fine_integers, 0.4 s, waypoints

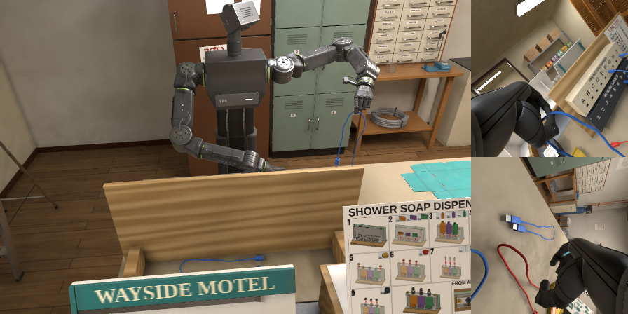R 424 164 92, 43 47 -77, -74 67 0, 16, tips 14 20 91, 14 59 92, 6 37 62, -8 34 55, -18 33 50. L 432 428 412, 38 -19 -91, -82 38 -42, 0, tips 15 -33 89, 16 -43 91, 5 -38 53, -9 -36 47, -18 -35 43. Base. Camera 1600 -89 1019, -84 4 -54, 7 100 -4
42368,16425,9215,-10089,22689,3621,1575,1424,1964,9090,1427,5942,9161,561,3655,6211,-846,3392,5545,-1786,3255,5031,43201,42847,41222,-15356,24166,-5413,0,1480,-3280,8937,1600,-4332,9103,547,-3759,5304,-854,-3594,4669,-1822,-3495,4260,0,0,0

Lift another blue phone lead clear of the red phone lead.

41446,15690,7229,-10151,22635,3753,444,1425,2582,8890,1477,5369,8960,562,3688,6179,-847,3394,5448,-1786,3255,4881,43196,42846,41233,-15359,24168,-5418,57,1810,-5361,7481,2085,-2303,7424,547,-3763,5313,-902,-3541,4711,-1782,-3437,4312,8,0,-1
